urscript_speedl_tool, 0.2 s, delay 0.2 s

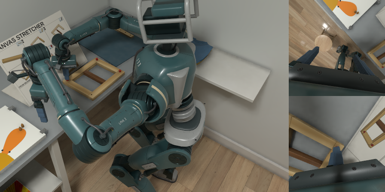R -333 926 1046, -1 100 1, -98 -1 -18, 0. L -280 700 641, 0 100 0, 6 0 100, 110. Base. Camera 1772, 4 70 71, 100 -6 0

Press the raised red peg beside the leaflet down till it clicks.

speedl(in_tool([-0.001, -0.001, -0.024, 0.00, 0.00, 0.00]), a=5) # right
rq_move(254) # right
speedl(in_tool([0.000, 0.000, 0.000, 0.00, 0.00, 0.00]), a=5) # left
rq_move(0) # left
set_base([0.000, 0.000, 0.00])
